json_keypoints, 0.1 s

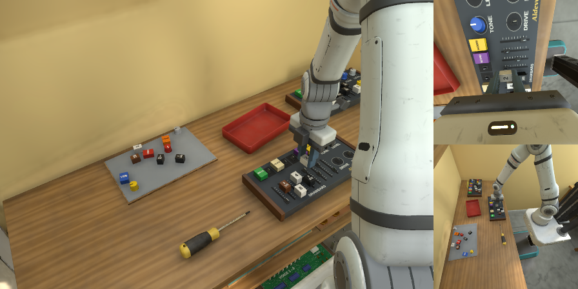R 413 -247 927, 0 0 -100, -100 1 0, 25. Base. Camera 3 267 1541, 65 -38 -66, -55 -83 -6
{"arm": {"points": [412.6, -248.0, 1046.6, 435.7, -247.6, 926.7, 390.4, -247.2, 926.6]}, "base": [0.0, 0.0, 0.000]}

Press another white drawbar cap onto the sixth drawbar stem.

{"arm": {"points": [412.6, -248.7, 1036.3, 423.2, -248.2, 916.3, 402.9, -248.0, 916.3]}, "base": [0.1, -0.1, 0.000]}
